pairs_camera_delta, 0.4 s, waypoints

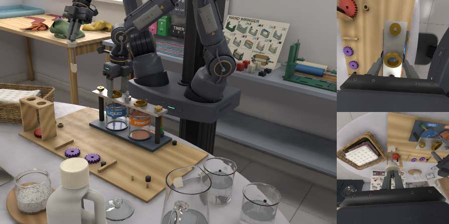R -386 -299 1400, -25 97 -7, 90 21 -37, 9. L -198 -77 1341, -13 89 44, 60 -29 75, 61. Base. Camera 1385, 5 -91 -41

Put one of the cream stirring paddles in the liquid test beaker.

R: position x=+1 y=-1 z=-1 rotation rx=+0.3 ry=-0.4 rz=+0.2 grip=-9 | L: position x=-1 y=+0 z=+0 rotation rx=-0.6 ry=+0.7 rz=+0.0 grip=-48 | base forward=+0 left=+0 turn_left=+0.0
